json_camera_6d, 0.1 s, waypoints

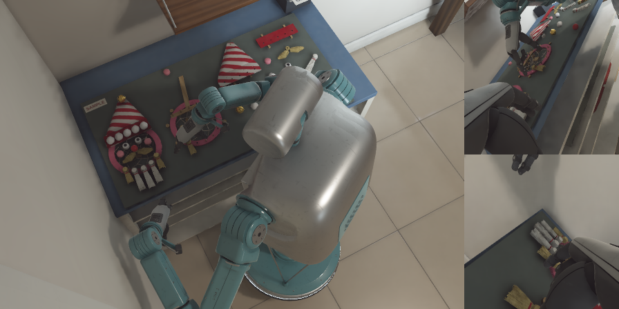R -144 -37 1634, 1 36 93, -88 45 -16, 71, tips 16 -12 123, 16 104 124, 6 44 75. L -208 220 1484, 2 39 92, -5 92 -39, 96, tips 15 12 123, 21 -106 124, 4 -106 125. Base. Camera 1553, -2 -39 -92
{"right": {"position": [-0.144, -0.037, 1.634], "rotation": [0.482, 0.814, -0.325, -0.876, 0.453, -0.165], "gripper": 0.071, "thumb": [0.016, -0.012, 0.123], "index": [0.016, 0.104, 0.124], "middle": [0.006, 0.044, 0.075]}, "left": {"position": [-0.208, 0.220, 1.484], "rotation": [0.998, 0.041, -0.041, -0.054, 0.920, -0.389], "gripper": 0.096, "thumb": [0.015, 0.012, 0.123], "index": [0.021, -0.106, 0.124], "middle": [0.004, -0.106, 0.125]}, "base": [0.000, 0.000, 0.000]}

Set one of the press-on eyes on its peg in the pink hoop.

{"right": {"position": [-0.119, -0.080, 1.646], "rotation": [0.474, 0.815, -0.332, -0.880, 0.446, -0.163], "gripper": 0.048, "thumb": [0.015, 0.003, 0.124], "index": [0.015, 0.086, 0.119], "middle": [0.006, 0.044, 0.075]}, "left": {"position": [-0.207, 0.220, 1.483], "rotation": [0.998, 0.042, -0.042, -0.055, 0.918, -0.393], "gripper": 0.096, "thumb": [0.015, 0.012, 0.123], "index": [0.021, -0.106, 0.124], "middle": [0.004, -0.106, 0.125]}, "base": [0.000, 0.000, 0.000]}
